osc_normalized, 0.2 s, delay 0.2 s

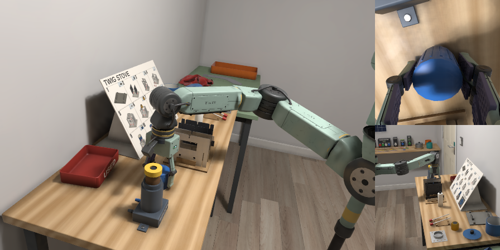R 737 -189 28, 0 0 -100, 84 -54 0, 62. Camera 752 477 514, -11 -90 -41, -99 8 10

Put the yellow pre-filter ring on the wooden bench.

[0.000, 0.000, 0.000, 0.000, 0.000, 0.000, -0.20]
